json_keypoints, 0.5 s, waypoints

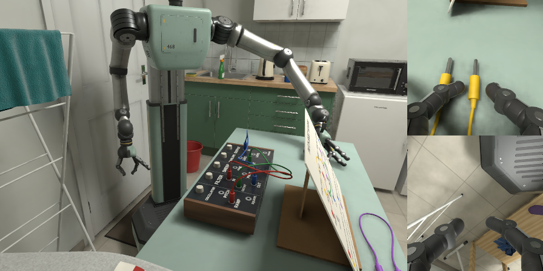R 87 -276 627, 13 -5 -99, 1 100 -5, 25, tips 0 -22 145, 23 102 129, 0 20 147, -23 102 129. L 655 405 817, 57 -59 -57, -73 -68 -3, 24, tips 0 22 145, 23 -102 129, 0 -20 146, -23 -101 131. Base. Camera 1272 -434 1281, -83 42 -36, 44 90 1
{"right": {"points": [72.0, -270.1, 746.4, 87.0, -298.3, 628.6, 87.3, -253.6, 626.4], "thumb": [0.0, -22.3, 145.1], "index": [23.0, 102.3, 129.3], "middle": [0.0, 20.2, 146.7], "ring": [-23.0, 102.3, 129.3]}, "left": {"points": [586.8, 475.4, 886.2, 639.1, 389.8, 816.7, 671.4, 420.1, 817.9], "thumb": [0.0, 21.9, 144.8], "index": [23.0, -102.4, 129.3], "middle": [0.0, -20.1, 146.5], "ring": [-23.0, -100.6, 130.9]}, "base": [0.0, 0.0, 0.000]}

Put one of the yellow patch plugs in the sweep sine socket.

{"right": {"points": [72.6, -269.0, 746.3, 87.9, -298.4, 628.7, 88.2, -252.3, 626.3], "thumb": [0.0, -22.2, 145.2], "index": [23.0, 102.3, 129.4], "middle": [0.0, 20.8, 146.5], "ring": [-23.0, 102.3, 129.4]}, "left": {"points": [586.4, 476.7, 876.7, 637.8, 390.7, 807.0, 670.3, 421.2, 807.5], "thumb": [0.0, 21.7, 144.7], "index": [23.0, -102.3, 129.4], "middle": [0.0, -19.5, 146.8], "ring": [-23.0, -103.6, 127.8]}, "base": [0.1, 0.0, 0.001]}
